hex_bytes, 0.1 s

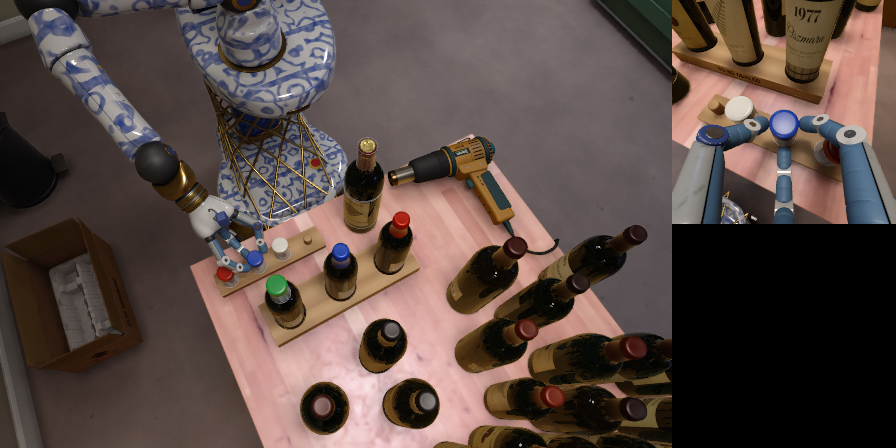R -180 863 298, 59 64 -48, -80 39 -46, 40, tips 0 -28 147, 24 14 147, -24 14 146. Base. Camera 921, -1 92 39, 100 1 0

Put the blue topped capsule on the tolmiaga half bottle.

8577D07B1800800800C2C800800800800800800800800800800800800
